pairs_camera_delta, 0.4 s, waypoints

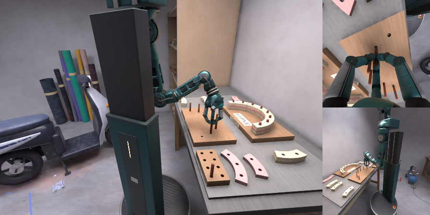R 279 76 859, 4 90 43, -64 -31 70, 6, tips 0 -11 151, 9 5 151, -10 6 152. Base. Camera 573, -5 -90 -43

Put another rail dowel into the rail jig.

position x=+1 y=+10 z=+5 rotation rx=-0.1 ry=+0.1 rz=-0.1 grip=-4 thumb thumb_x=+0 thumb_y=+16 thumb_z=-10 index index_x=-19 index_y=-11 index_z=-13 middle middle_x=+20 middle_y=-13 middle_z=-14 | base forward=+0 left=+0 turn_left=+0.0
